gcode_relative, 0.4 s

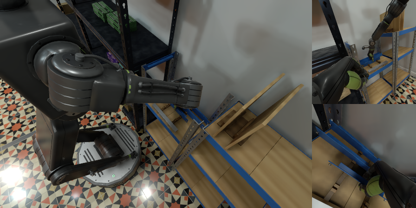R 497 -204 34, -37 3 -93, 93 -7 -37, 0, tips 15 33 124, 17 51 125, 7 42 69, -10 40 63, -21 39 57. L 194 62 224, 12 -57 -81, -89 30 -34, 0, tips 14 -42 123, 22 -51 126, 4 -49 125, -12 -51 122, -28 -53 110. Base. Camera 20 -465 828, 41 39 -83, 75 -66 5

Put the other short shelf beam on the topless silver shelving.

T1 G91 G1 X0.6 Y-0.9 Z18.2 A-0.1 B1.5 C0.0 S0.0
T1 M100 (middle) 0.0 1.6 -2.7
T1 M100 (ring) 0.1 -0.1 -4.6
T1 M100 (little) -0.4 0.4 -2.4
T2 G91 G1 X0.8 Y-0.1 Z-0.2
